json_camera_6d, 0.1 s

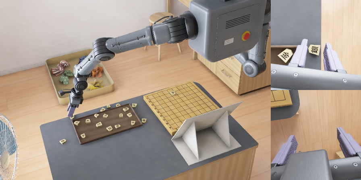R 415 -244 2165, -23 70 68, -43 -70 57, 94. L -378 127 2001, -36 80 48, -20 -57 80, 38. Base. Camera 1305, -7 -80 -59
{"right": {"position": [0.415, -0.244, 2.165], "rotation": [-0.873, 0.154, -0.463, -0.428, -0.698, 0.574], "gripper": 0.094}, "left": {"position": [-0.378, 0.127, 2.001], "rotation": [-0.909, -0.192, -0.371, -0.205, -0.570, 0.796], "gripper": 0.038}, "base": [0.000, 0.000, 0.000]}

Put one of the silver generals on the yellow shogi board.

{"right": {"position": [0.415, -0.244, 2.165], "rotation": [-0.873, 0.154, -0.463, -0.428, -0.698, 0.574], "gripper": 0.094}, "left": {"position": [-0.377, 0.132, 2.004], "rotation": [-0.910, -0.196, -0.365, -0.196, -0.571, 0.797], "gripper": 0.038}, "base": [0.000, 0.000, 0.000]}
